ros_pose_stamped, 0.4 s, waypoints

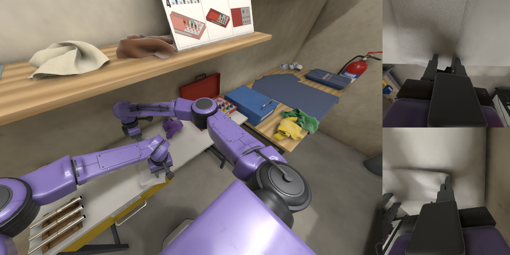R 608 -82 62, 0 0 -100, 99 -14 0, 2. L 395 -94 14, 1 8 -100, -23 -97 -8, 40. Base. Head -38 48. Camera 112 -49 617, 53 -41 -74, -62 -79 0
right_pose: {position: {x: 0.6083, y: -0.0822, z: 0.0624}, orientation: {x: -0.756, y: -0.655, z: 0.000, w: 0.002}}
right_gripper: {position: 0.0019}
left_pose: {position: {x: 0.3952, y: -0.0938, z: 0.0145}, orientation: {x: -0.992, y: 0.116, z: -0.002, w: 0.041}}
left_gripper: {position: 0.0400}
base: {forward: 0.0000, left: 0.0000, turn_left: 0.000}
head: {pan: -0.665, tilt: 0.838}

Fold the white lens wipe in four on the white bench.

right_pose: {position: {x: 0.6083, y: -0.0824, z: 0.0625}, orientation: {x: -0.756, y: -0.655, z: 0.000, w: 0.002}}
right_gripper: {position: 0.0000}
left_pose: {position: {x: 0.3953, y: -0.0938, z: 0.0124}, orientation: {x: -0.992, y: 0.116, z: -0.002, w: 0.042}}
left_gripper: {position: 0.0066}
base: {forward: -0.0001, left: 0.0000, turn_left: 0.000}
